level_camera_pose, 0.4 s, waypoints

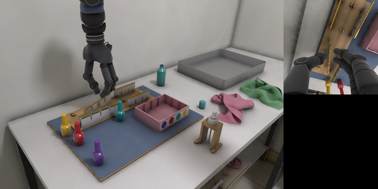R -141 395 755, 4 100 -4, 87 -6 -49, 13, tips 0 -18 176, 15 17 178, -15 18 178. Camera 486, 1 48 88, 100 -3 0
R465599439504600496587494451013t500500500i500500500m500500500

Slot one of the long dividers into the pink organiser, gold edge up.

R465601439504600497587495451011t500500501m500498500
